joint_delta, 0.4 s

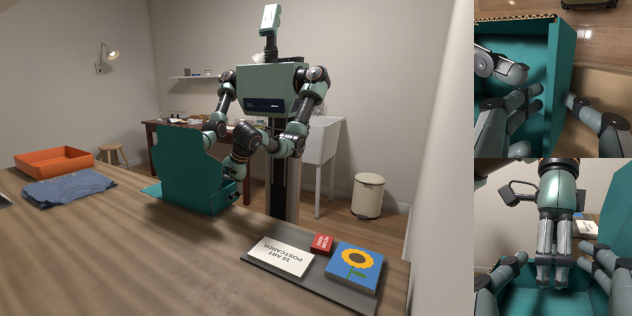R joints 39 -12 49 67 -86 -7, 592 101 902, -7 97 -24, 99 10 11, 65, tips 0 -41 146, 12 41 147, -12 40 146. L joints 35 -3 78 23 -109 -76, 591 120 854, 3 -41 -91, -6 91 -41, 25, tips 0 22 145, 12 -20 147, -12 -21 146. Torso joints 672. Base. Camera 1211 644 1230, -77 -57 -29, -59 81 -2

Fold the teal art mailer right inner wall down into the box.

R446584638563450578487t500507500i500493500m500494500 L514547518648486592511t500506500i500494500m500494500 B500500500
